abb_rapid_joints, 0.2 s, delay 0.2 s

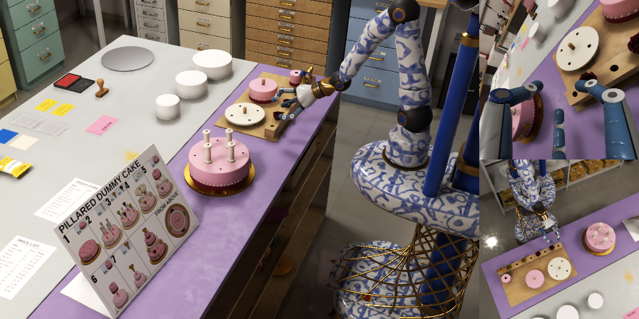R joints 38 16 31 142 -23 -31 173, 540 0 134, 81 18 -56, -51 -27 -82, 58, tips 0 -37 147, 32 19 147, -32 18 147. Torso joints 498. Base. Camera -163 1659 1245, 37 -71 -60, -88 -47 0
MoveAbsJ [37.7,15.9,30.9,142.3,-23.4,-30.6,173.4], vmax, fine, tool0;
g_MoveTo 57.8;
Set_thumb [0.0,-37.1,146.5];
Set_index [32.0,18.5,147.0];
Set_middle [-31.8,18.3,146.8];
Set_torso [497.8];
Set_base [0.0,0.0,0.0];

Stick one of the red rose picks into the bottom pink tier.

MoveAbsJ [62.2,22.9,48.9,140.4,-26.3,-26.6,173.6], vmax, fine, tool0;
g_MoveTo 57.9;
Set_thumb [0.0,-37.2,146.5];
Set_index [32.0,18.6,146.9];
Set_middle [-31.9,18.2,146.7];
Set_base [0.0,0.2,0.0];
